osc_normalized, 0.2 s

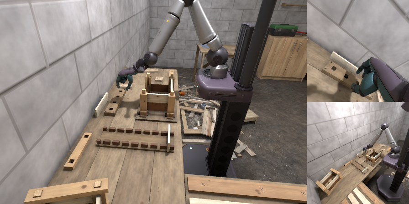R 580 87 125, 22 0 -97, 97 -2 22, 19, tips 15 23 124, 15 71 126, 7 43 74, -10 41 66, -21 39 59. Base. Camera 326 1038 606, 7 -86 -51, -100 -9 3

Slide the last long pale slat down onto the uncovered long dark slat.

[0.280, 0.080, -0.032, -0.003, -0.076, 0.020, 0.68, 0.002, 0.003, -0.009, 0.003, -0.012, -0.009, 0.002, -0.001, -0.012, 0.000, 0.000, -0.007, 0.000, 0.000, 0.000, 0.000, 0.000, 0.000]
